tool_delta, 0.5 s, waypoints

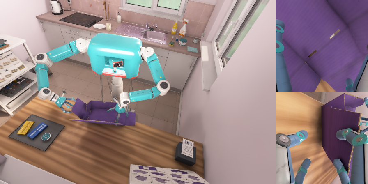R -426 891 645, 78 63 -3, 42 -55 -72, 71, tips 0 -42 123, 42 0 123, 0 42 123, -42 0 123. L -76 925 625, -25 97 2, 3 -1 100, 126, tips 0 105 99, 82 0 118, 0 -104 100, -82 0 117. Base. Camera 1840, 7 72 69, 100 -10 0

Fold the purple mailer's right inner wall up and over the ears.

R530530519507493500512t500494500i506500500m500506500r494500500 L501499497500500500500t500497503i485500506m500505505r513500506 B499500500
